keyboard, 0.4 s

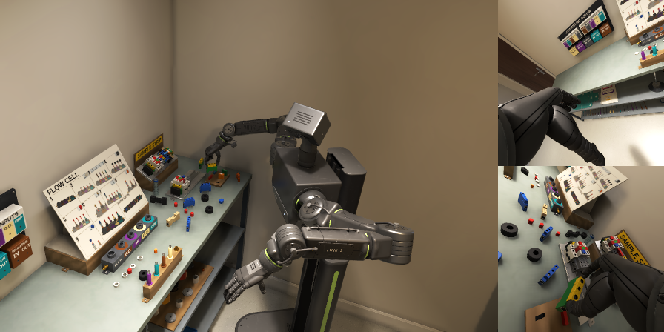R -101 1063 1859, 1 100 0, -93 1 -37, 25, tips 12 14 104, 12 65 105, 6 38 53, -8 35 48, -18 35 43. L 61 842 798, 0 100 0, 98 0 21, 81, tips 13 10 103, 18 -89 104, 3 -90 105, -11 -90 102, -24 -88 86. Base. Camera 1193, 4 49 87, 100 -8 0

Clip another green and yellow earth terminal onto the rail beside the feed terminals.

R> a64 f11 e22 x15
